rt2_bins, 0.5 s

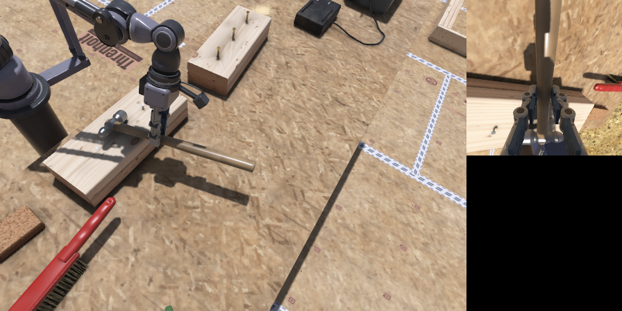R 448 144 118, 8 -31 -95, 39 -86 32, 22. Camera 808 -91 707, -28 46 -85, 75 65 11

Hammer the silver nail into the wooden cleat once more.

0 131 120 112 187 157 120 255
